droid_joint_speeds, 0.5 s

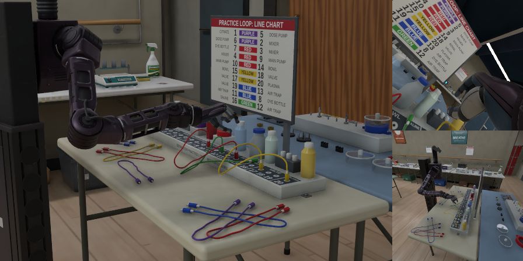R joints -36 34 36 117 -13 -22 54, 375 -504 175, 64 -40 -66, 61 -27 75, 14, tips 13 21 105, 13 57 105, 6 37 62, -8 34 55, -18 33 50. Torso joints 647. Base. Camera -824 -1566 526, 68 70 -22, 71 -70 0

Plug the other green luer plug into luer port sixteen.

[-0.15, 0.44, -0.15, -0.36, -0.24, 0.60, -0.32, 0.83, 0.000, 0.000, 0.000, 0.000, 0.000, 0.000, 0.000, 0.000, 0.000, 0.000, 0.000, 0.000, 0.000, 0.000, 0.000, 0.000, 0.000, 0.000, 0.000]
